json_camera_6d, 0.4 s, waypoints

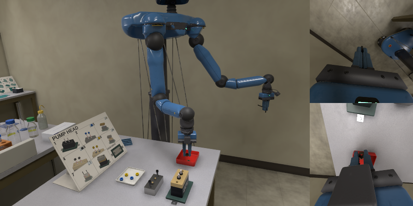R 173 272 1101, 4 96 26, -99 1 11, 17. L 828 43 1535, 4 96 26, -98 9 -16, 5. Base. Camera 659, -4 -96 -26
{"right": {"position": [0.173, 0.272, 1.101], "rotation": [-0.101, 0.262, -0.960, -0.994, 0.014, 0.109], "gripper": 0.017}, "left": {"position": [0.828, 0.043, 1.535], "rotation": [0.180, 0.249, -0.952, -0.983, 0.089, -0.163], "gripper": 0.005}, "base": [0.000, 0.000, 0.000]}

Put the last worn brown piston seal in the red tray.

{"right": {"position": [0.213, 0.272, 1.215], "rotation": [0.089, 0.259, -0.962, -0.995, 0.065, -0.075], "gripper": 0.012}, "left": {"position": [0.828, 0.043, 1.535], "rotation": [0.180, 0.249, -0.952, -0.983, 0.089, -0.163], "gripper": 0.000}, "base": [0.000, 0.000, 0.000]}
